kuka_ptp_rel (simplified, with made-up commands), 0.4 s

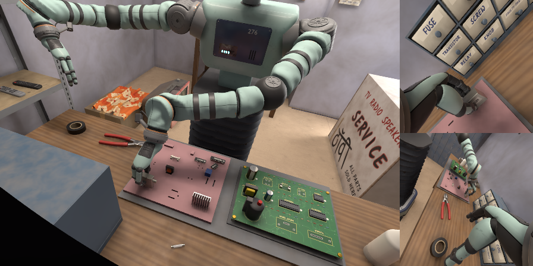R joints 2 80 19 88 144 -102 -31, 399 -500 201, -1 0 -100, 51 86 0, 81, tips 13 -10 103, 18 89 104, 3 90 105. L joints 82 -1 -74 53 57 -83 103, 566 -136 49, 0 0 -100, -100 -1 0, 13, tips 13 -25 105, 20 -50 106, 5 -50 106. Torso joints 222. Camera 888 86 525, -76 -18 -62, -32 94 11

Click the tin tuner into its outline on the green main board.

L: PTP_REL {A1 0.17, A2 0.27, A3 0.27, A4 0.58, A5 0.29, A6 -0.59, A7 0.15}
L: GRIP(0.0)
L: SET_thumb({thumb_x 1.1, thumb_y -7.4, thumb_z -3.0})
L: SET_index({index_x -0.5, index_y 3.8, index_z -0.8})
L: SET_middle({middle_x -0.7, middle_y 4.6, middle_z -2.0})
